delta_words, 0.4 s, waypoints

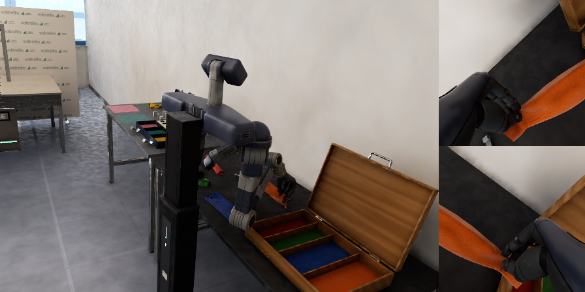R 380 802 1544, -2 100 5, 88 -1 47, 2, tips 16 34 125, 23 50 126, 5 51 125, -13 47 122, -28 49 109. L 303 801 1727, 2 100 -5, -95 1 -31, 0, tips 16 -37 125, 22 -51 126, 4 -50 126, -12 -47 122, -27 -49 109. Base. Camera 1799, 3 35 94, 100 -8 0

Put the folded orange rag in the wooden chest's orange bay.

R right 1 close 2t502523491i496489495m500495498r500500500l500501500 L right 1t501476490i499512495m501507497r500500500l500500500 B498486377
